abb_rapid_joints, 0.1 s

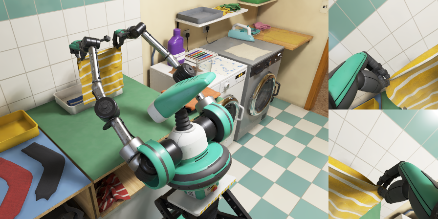R joints 139 12 -72 34 65 -69 23, 773 -141 1229, 43 5 -90, 90 0 43, 0, tips 15 40 123, 24 53 125, 6 53 125, -10 43 56, -22 42 51. L joints 137 5 -62 31 54 -71 25, 769 93 1231, 44 -5 -90, -90 0 -44, 0, tips 14 -36 125, 23 -48 125, 4 -50 126, -10 -43 56, -22 -42 51. Torso joints 106. Base. Camera -493 716 1791, 59 -58 -55, -70 -72 0
T_ROB_R: MoveAbsJ [139.0,11.9,-71.7,34.2,65.2,-68.9,23.1], vmax, fine, tool0;
T_ROB_R: g_MoveTo 0.0;
T_ROB_R: Set_thumb [15.4,40.0,123.1];
T_ROB_R: Set_index [23.9,53.4,125.3];
T_ROB_R: Set_middle [6.4,53.0,124.5];
T_ROB_R: Set_ring [-9.9,42.6,56.0];
T_ROB_R: Set_little [-22.2,41.9,50.8];
T_ROB_L: MoveAbsJ [137.2,5.1,-62.3,31.4,54.4,-71.1,24.8], vmax, fine, tool0;
T_ROB_L: g_MoveTo 0.0;
T_ROB_L: Set_thumb [14.4,-35.7,125.3];
T_ROB_L: Set_index [22.5,-48.1,124.9];
T_ROB_L: Set_middle [3.6,-50.5,125.9];
T_ROB_L: Set_ring [-10.2,-42.6,55.5];
T_ROB_L: Set_little [-21.9,-41.6,50.5];
Set_torso [106.5];
Set_base [0.0,0.0,0.0];

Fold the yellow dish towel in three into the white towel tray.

T_ROB_R: MoveAbsJ [138.9,12.4,-71.6,34.8,65.2,-69.0,23.3], vmax, fine, tool0;
T_ROB_R: Set_thumb [17.3,56.8,116.1];
T_ROB_R: Set_index [21.6,44.6,121.8];
T_ROB_R: Set_middle [5.5,45.5,120.5];
T_ROB_R: Set_ring [-10.1,42.1,56.4];
T_ROB_R: Set_little [-21.9,42.0,50.7];
T_ROB_L: MoveAbsJ [137.1,5.2,-62.3,31.8,54.4,-71.3,25.0], vmax, fine, tool0;
T_ROB_L: Set_thumb [17.8,-60.0,115.6];
T_ROB_L: Set_index [19.9,-37.3,120.1];
T_ROB_L: Set_middle [4.9,-39.5,120.1];
T_ROB_L: Set_ring [-10.3,-42.9,55.2];
T_ROB_L: Set_little [-21.4,-41.4,50.6];
Set_base [23.3,0.3,0.0];
